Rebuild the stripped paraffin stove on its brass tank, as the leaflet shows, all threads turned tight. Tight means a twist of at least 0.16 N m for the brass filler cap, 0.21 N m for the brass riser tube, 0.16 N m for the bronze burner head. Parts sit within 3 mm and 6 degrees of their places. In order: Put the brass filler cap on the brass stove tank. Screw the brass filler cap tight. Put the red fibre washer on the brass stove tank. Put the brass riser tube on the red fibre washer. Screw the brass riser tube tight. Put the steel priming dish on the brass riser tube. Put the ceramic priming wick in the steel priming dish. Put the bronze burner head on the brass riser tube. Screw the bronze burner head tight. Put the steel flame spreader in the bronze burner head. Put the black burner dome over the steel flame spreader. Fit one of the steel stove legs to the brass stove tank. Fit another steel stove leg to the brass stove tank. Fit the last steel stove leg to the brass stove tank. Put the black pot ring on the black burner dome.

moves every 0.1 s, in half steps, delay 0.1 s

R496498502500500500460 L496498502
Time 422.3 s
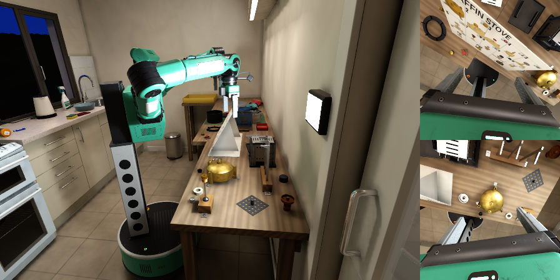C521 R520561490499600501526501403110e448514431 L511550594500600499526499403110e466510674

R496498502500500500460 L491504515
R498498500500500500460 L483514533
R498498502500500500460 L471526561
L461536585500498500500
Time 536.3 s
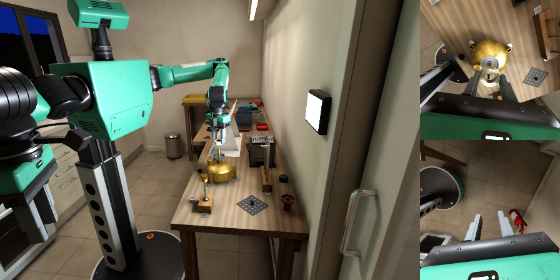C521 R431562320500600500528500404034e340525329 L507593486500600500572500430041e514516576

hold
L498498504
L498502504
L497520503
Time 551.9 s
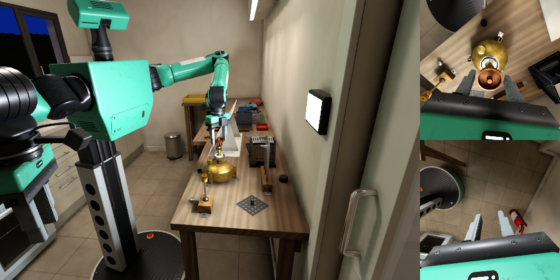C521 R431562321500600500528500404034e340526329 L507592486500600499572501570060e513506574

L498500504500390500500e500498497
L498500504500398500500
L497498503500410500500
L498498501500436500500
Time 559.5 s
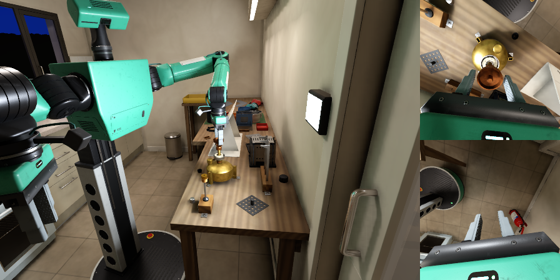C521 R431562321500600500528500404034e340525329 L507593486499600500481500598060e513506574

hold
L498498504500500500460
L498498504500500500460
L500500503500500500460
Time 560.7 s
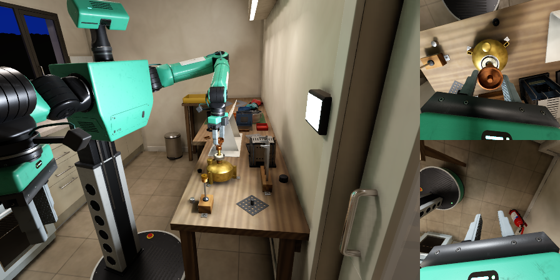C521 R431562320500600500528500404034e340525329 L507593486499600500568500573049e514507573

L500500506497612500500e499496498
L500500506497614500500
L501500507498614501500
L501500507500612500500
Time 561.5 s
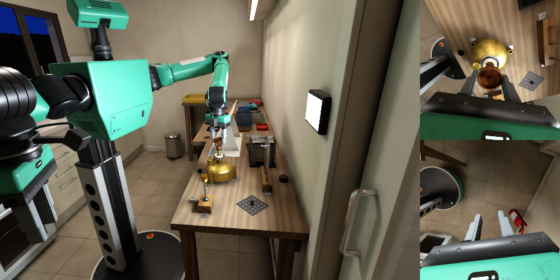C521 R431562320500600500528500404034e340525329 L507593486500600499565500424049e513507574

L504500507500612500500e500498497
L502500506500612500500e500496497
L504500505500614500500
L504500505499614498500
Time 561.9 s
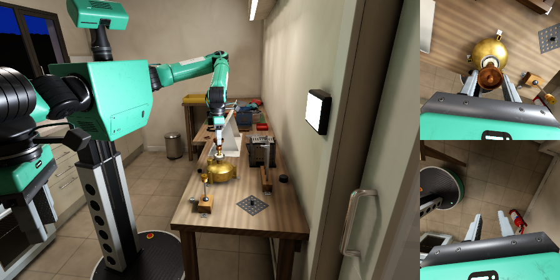C521 R431562321500600500528500404034e340526329 L507593486499600500487499401049e513507574

L504500505499612498500e502500499
L504500505499612498500
L503500503499612498500
L503500503497604500500e500500503
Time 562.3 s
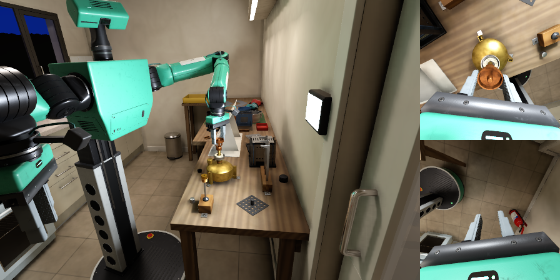C521 R431562321500600500528500404034e340525329 L507593486499600500424499435049e513507574

L503500503497592500500
L503500503500566500500
L503500503500530500500
hold
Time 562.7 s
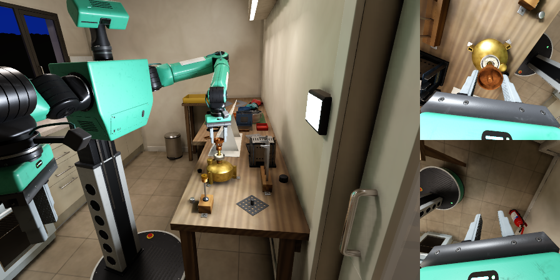C521 R431562321500600500528500404034e340525329 L507593486499600500401499488049e514507574

hold
L501500502500500500511
hold
hold
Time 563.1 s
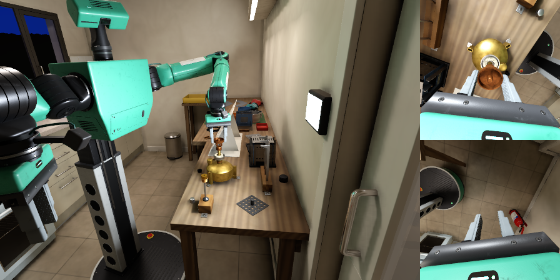C521 R431562321500600500528500404034e340525329 L507593486499600500401499489060e514507574

hold
L497498503499494498500
L497498503499470498500
L498498504500442500500e500500500
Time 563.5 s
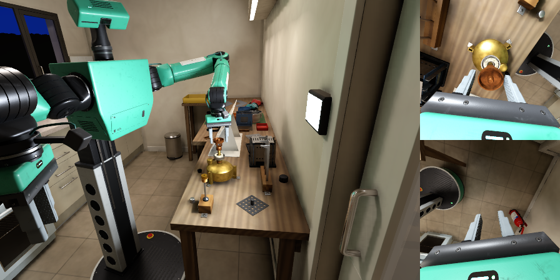C521 R431562321500600500528500404034e340525329 L507593486500600500402500479060e514507574

L500498503500418500500
L500498503500404500500e500498497
L500498503500398500500
L497498503500396500500e500498497
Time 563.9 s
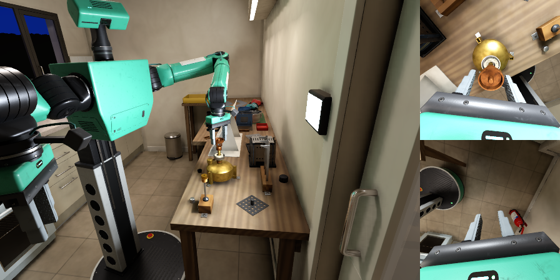C521 R431562321500600500528500404034e340525329 L507593486500600500437500422060e513507574

L497500503500396500500
L497500503500398500500
L498500504500398500500e501502502
L500498503500396500500
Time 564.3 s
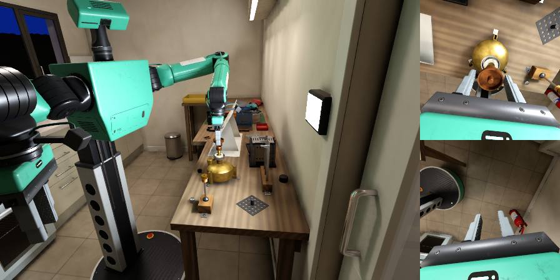C521 R431562321500600500528500404034e340525329 L507593486500600500509500400060e513507574

L500498503500396500500e500496497
L497500503500398500500
L497498503500398500500
L498498504500396500500e500498500
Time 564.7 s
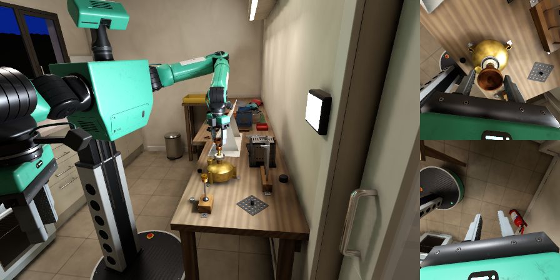C521 R431562320500600500528500404034e340525329 L507593486499600500576500435060e513507574

L498498504500396500500
L498498501500398500500
L500500503500398500500e500500497
L500500503500398500500
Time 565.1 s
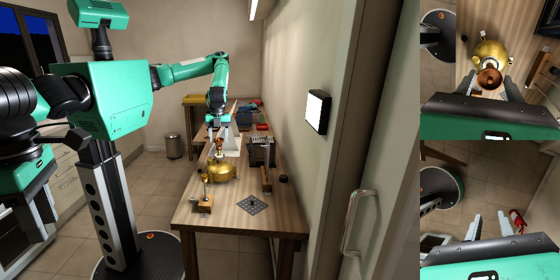C521 R431562321500600500528500404034e340525329 L507593486499600499600501506060e513507574

L497498503502396499500
L497498503502396499500e502500496
L500498503500398500500
L500498503500398500500e500496497
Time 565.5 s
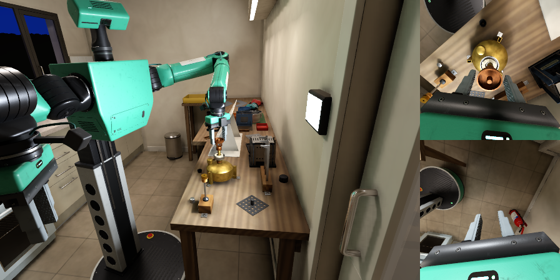C521 R431562321500600500528500404034e340526329 L507593486500600500574500567060e513507574

L498500504500396500500
L497500503500398500500
L498500504500410500500e500498497
L500498503500428500500
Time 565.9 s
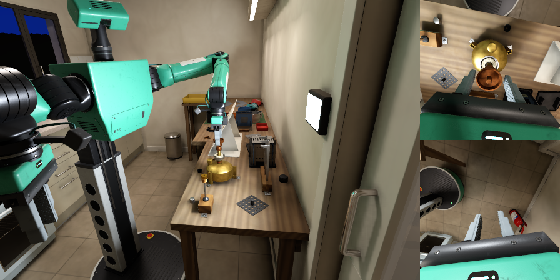C521 R431562321500600500528500404034e340526329 L507593487499600499500501600060e513507574

L498498501500458500500
L498500501500484500500
hold
hold
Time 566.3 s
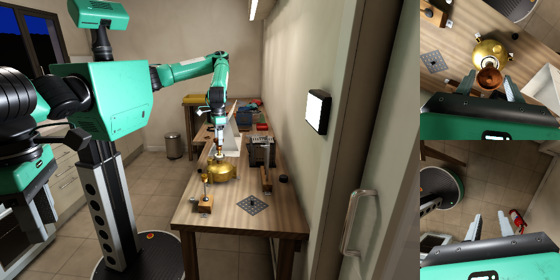C521 R431562321500600500528500404034e340526329 L507593486500600499481501598060e513507574

L498498504
hold
L498498504500500500460
L500500503500500500460
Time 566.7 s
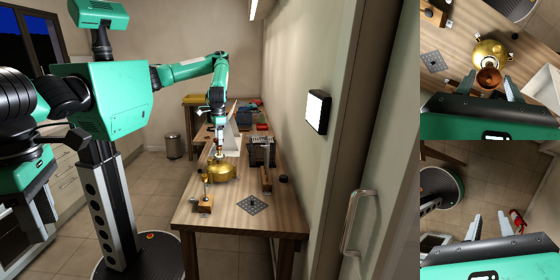C521 R431562321500600500528500404034e340526329 L507593486500600499481501598052e513506574

L498500504500500500460
L498500507500500500490
L498500504501518502490
L498500504500550500490
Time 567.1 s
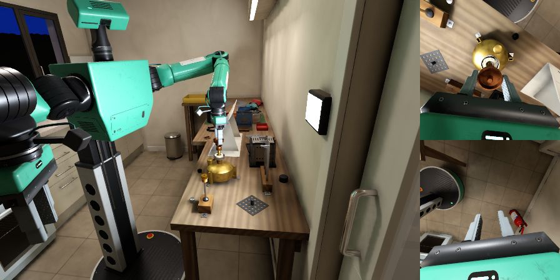C521 R431562320500600500528500404034e340526329 L507593486499600499486501599050e513507574

L498500504500578500500
L498500507500598500500e500496494
L498500507500610500500
L498500507500614500500
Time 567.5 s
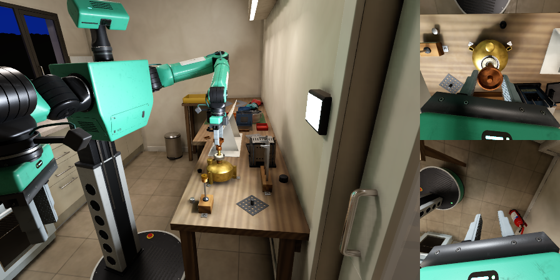C521 R431562320500600500528500404034e340526329 L507593486499600499542501591050e513507574

L498500507500612500500e502502499
L500500506500612500500
L500500506500614500500
L501500507497614500500e499498498
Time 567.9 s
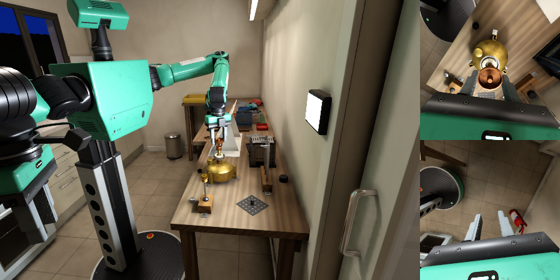C521 R431562320500600500528500404034e340526329 L507593486500600500598500519050e514507574

L501500507498612501500
L501500507500612500500
L501500507500614500500
L501500507500614500500e502498499
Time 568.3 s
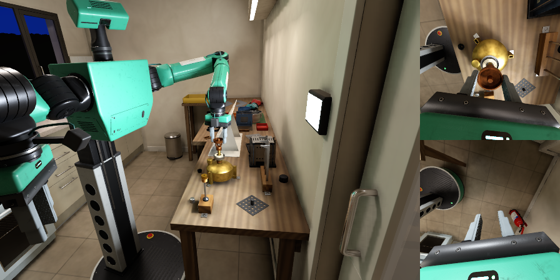C521 R431562320500600500528500404034e340526329 L507593486499600499585500448050e513507574

L501500507500612500500
L502500506500612500500
L502500506499612498500e500500497
L502500506499612498500
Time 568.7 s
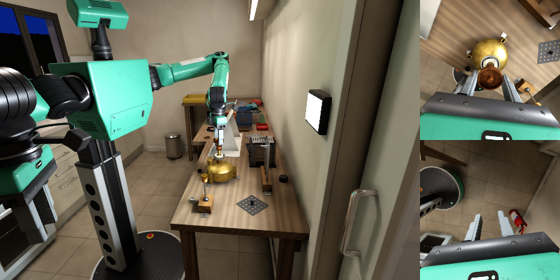C521 R431562321500600500528500404034e340525329 L507593486499600499508500400050e513507574

L501500504499614498500
L501500504499614498500e500498497
L501500504499612498500
L501500504497612500500
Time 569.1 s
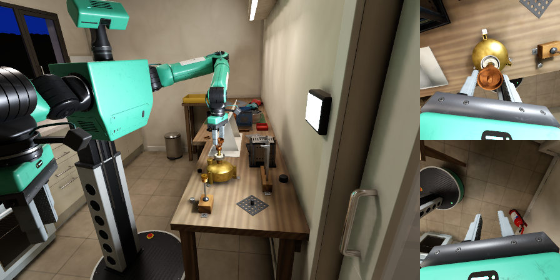C521 R431562321500600500528500404034e340526329 L507593486500600500431500427050e513507574

L501500504498606501500e500498497
L501500504498592501500
L500500503498566501500
L500500503500530500500
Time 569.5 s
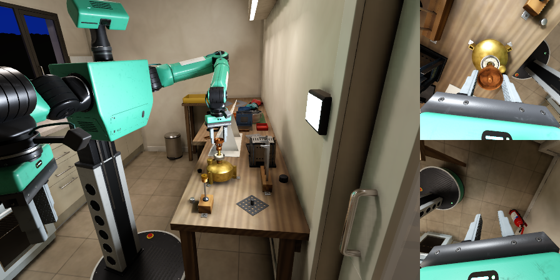C521 R431562321500600500528500404034e340526329 L507593486500600500401500485050e513507574

L500500503500508500500
hold
hold
L501500504498500501510
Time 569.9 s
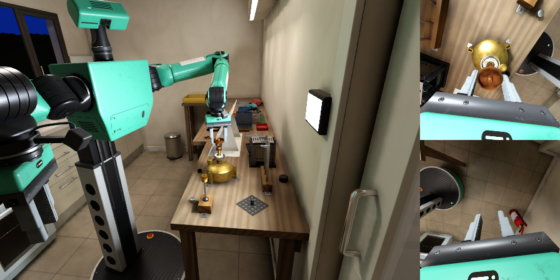C521 R431562321500600500528500404034e340526329 L507593486500600500401500489050e514507573

hold
hold
L497498503
L497498503500484500500
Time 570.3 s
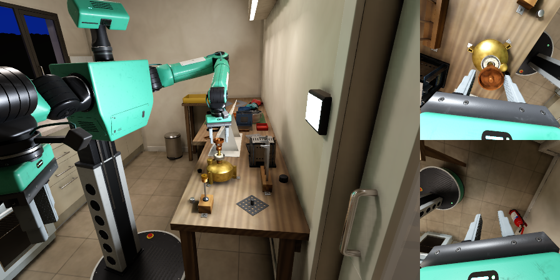C521 R431562321500600500528500404034e340526329 L508593486499600499401499489060e513507574

L497498503502454499500
L498498501500428500500e502498496
L498498501500410500500
L500500503500400500500
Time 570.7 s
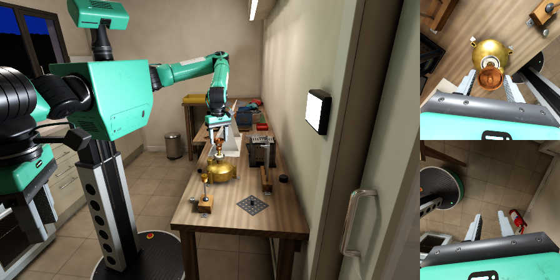C521 R431562321500600500528500404034e340525329 L507593486500600500418499443060e514507574

L498500504500398500500e500500497
L498498504500398500500
L498498501500398500500
L500500503500396500500e500500497
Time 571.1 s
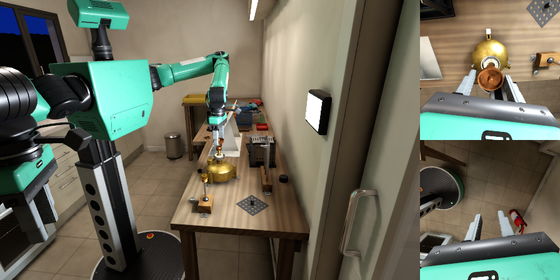C521 R431562321500600500528500404034e340525329 L507593486500600500471499404060e513507574

L500500503500396500500
L498498504500396500500
L498498504500398500500e500496497
L498498504500398500500
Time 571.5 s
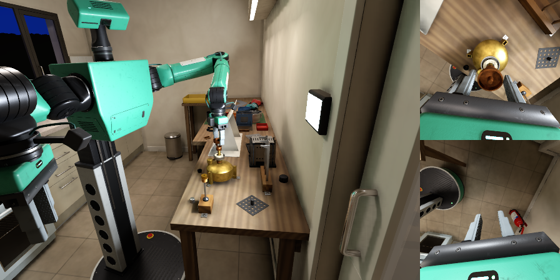C521 R431562321500600500528500404034e340526329 L507593486500600500554500416060e513507574

L498498501500398500500
L498500501500396500500
L500500503500396500500e500496497
L498498504500398500500
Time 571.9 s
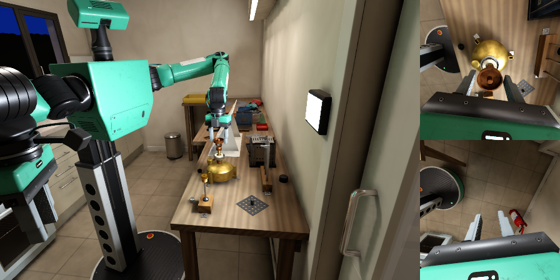C521 R431562321500600500528500404034e340526329 L507593486499600500597500478060e513507574

L497498503500398500500
L497500503500396500500
L500500503500396500500e502498499
L500498503500398500500
